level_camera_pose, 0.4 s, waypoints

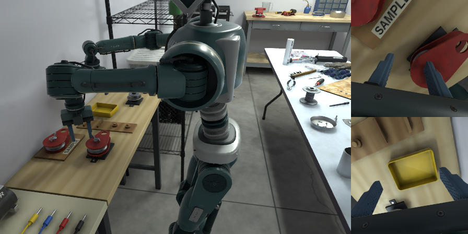R -388 526 1191, 0 100 0, -95 0 32, 100. L -372 583 871, 1 100 0, 93 -1 36, 54. Base. Camera 669, 0 49 87, 100 0 0
R403632548500600500405500532100 L407646468501600500593499536054 B500500500

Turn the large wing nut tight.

R403632548499600500405499532100 L420646466500600500579500562054
